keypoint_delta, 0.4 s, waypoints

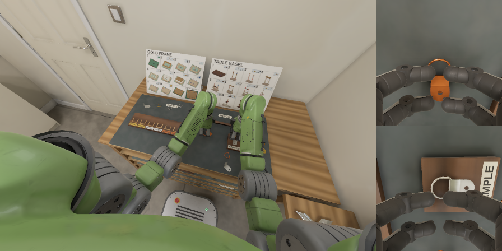R 265 631 361, 0 100 0, -23 0 -97, 8, tips 18 -12 130, 18 12 130, -18 12 131, -18 -12 130. L 109 650 397, 12 99 -1, 23 -2 97, 8, tips 18 12 130, 18 -12 131, -18 -13 129, -18 11 126. Base. Camera 1507, 0 83 56, 100 0 0

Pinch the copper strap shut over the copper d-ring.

R502501500499500495501500504t500500500i500499501m500500500r500500500 L523517495474502506472501497t500500500i500500500m500501504r500504509 B500500500
